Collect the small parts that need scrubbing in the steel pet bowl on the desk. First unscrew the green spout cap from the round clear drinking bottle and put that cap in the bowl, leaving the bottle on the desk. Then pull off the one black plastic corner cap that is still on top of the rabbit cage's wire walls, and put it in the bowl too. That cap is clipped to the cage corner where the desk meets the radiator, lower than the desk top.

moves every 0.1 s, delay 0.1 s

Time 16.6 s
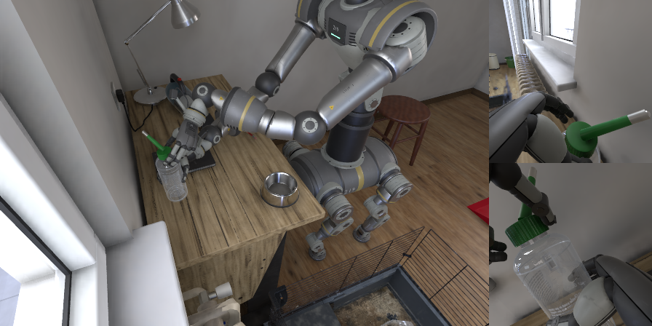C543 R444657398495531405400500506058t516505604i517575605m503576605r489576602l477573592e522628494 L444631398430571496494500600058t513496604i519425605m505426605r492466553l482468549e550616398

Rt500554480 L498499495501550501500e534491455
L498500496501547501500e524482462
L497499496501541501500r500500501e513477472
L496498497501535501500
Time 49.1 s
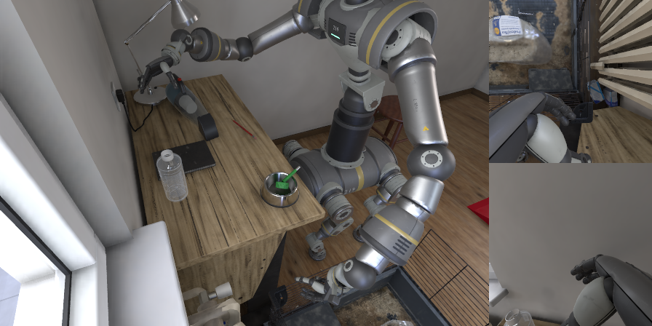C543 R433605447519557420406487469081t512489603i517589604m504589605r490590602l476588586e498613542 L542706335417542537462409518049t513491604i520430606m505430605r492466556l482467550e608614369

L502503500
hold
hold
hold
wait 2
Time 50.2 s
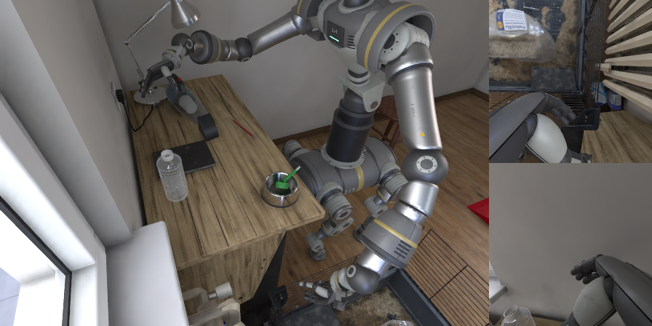C543 R433612446520557420406489469081t512489603i517589604m504589605r490590602l476588586e495618545 L544714335417544536459410516049t513491604i520430606m505430605r492466556l482467550e609623370

R500525501e487523512 L501526500e504529501
R500520501e488522510 L500521500e505524499
R500516500e488521509 L499518499500500501500e506521498
R501513500499500501500e488521508 L498515498e506521499
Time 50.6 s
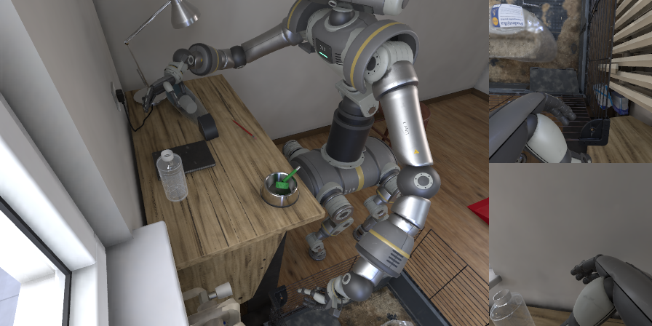C543 R433623446520557420406489469081t512489603i517589604m504589605r490590602l476588586e490627550 L545725335418544536459410516049t513491604i520430606m505430605r492466556l482467550e611634370

R502507501e487519508 L497511498499500502500e509519499
R502498501499500502500e489511506 L495502498e509513500
R502494500e495502503 L496497499e505506501
R501494501 L499496499500500501500
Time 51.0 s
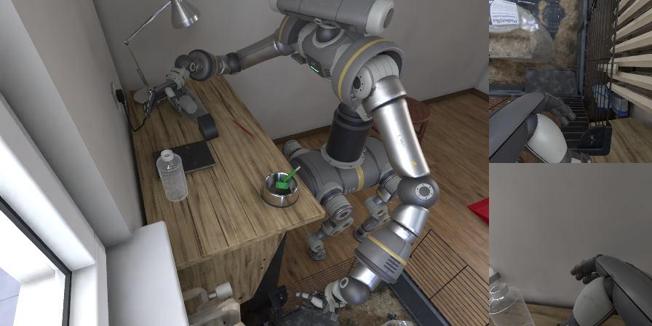C543 R433625446519556420406487469081t512489603i517589604m504589605r490590602l476588586e486632552 L543728334417543536460410517049t513491604i520430606m505430605r492466556l482467550e614640370

hold
hold
hold
hold
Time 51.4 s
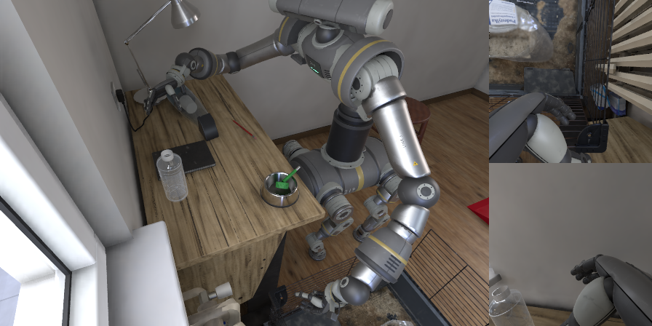C543 R433625447519556420406487469081t512489603i517589604m504589605r490590602l476588586e486632552 L543728334417542536461409516049t513491604i520430606m505430605r492466556l482467550e614640370

hold
hold
L500501500
hold
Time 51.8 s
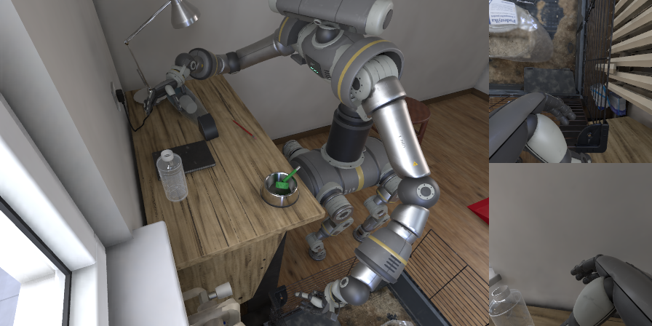C543 R433625447519556420406487469081t512489603i517589604m504589605r490590602l476588586e486632552 L543728334417542536461409516049t513491604i520430606m505430605r492466556l482467550e614640370

hold
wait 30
L498508502t500498500i500501500m500502500
L496516505t500495500i500504500m500505500
L492525507
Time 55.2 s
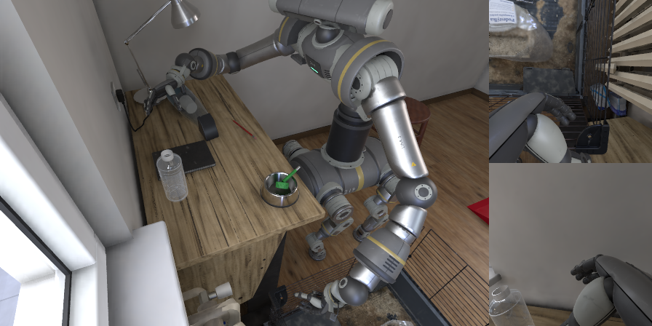C543 R433625447519556420406487469081t512489603i517589604m504589605r490590602l476588586e486632552 L542731335417542536461409516046t513490605i520431606m505432605r492466556l482467550e612643371

L488527507t500495500i500505500m500505500
L485523508t500496500i500505500m500504500
L484514507t500499500i500502500m500501500
L483507507t500494499i500504499m500503499r500500499l500500499
